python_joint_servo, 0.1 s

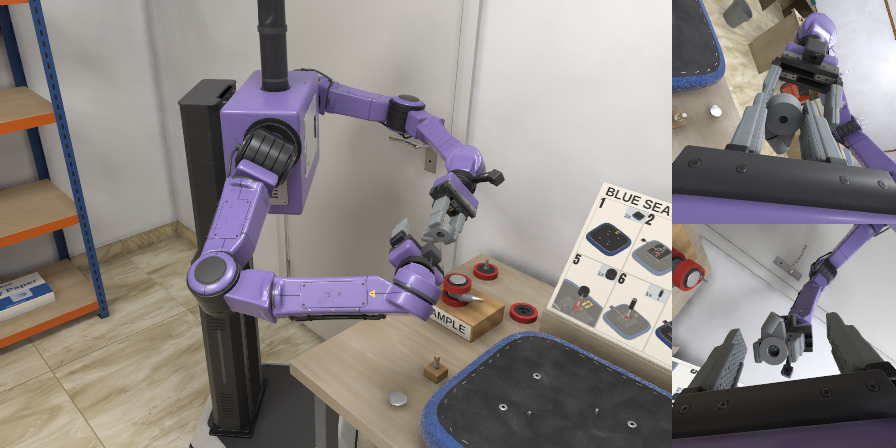R joints 153 119 32 103 114 108 108, 382 -344 295, 8 99 -12, -69 14 71, 86. L joints 81 -3 91 69 136 42 -32, 430 -302 307, -27 -93 -27, -67 -2 74, 37. Torso joints 762. Base. Camera 324 -1366 883, -9 88 -47, 100 10 0
right.servo_j([2.670, 2.080, 0.551, 1.806, 1.982, 1.888, 1.889])
right.gripper.move(0.086)
left.servo_j([1.420, -0.056, 1.595, 1.200, 2.372, 0.736, -0.552])
left.gripper.move(0.037)
torso.move(0.762)
base.move(0.000, 0.000, 0.000)

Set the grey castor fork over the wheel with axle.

right.servo_j([2.672, 1.819, 0.511, 1.950, 2.022, 1.673, 1.965])
left.servo_j([1.551, -0.043, 1.458, 1.073, 2.300, 0.924, -0.532])
left.gripper.move(0.027)
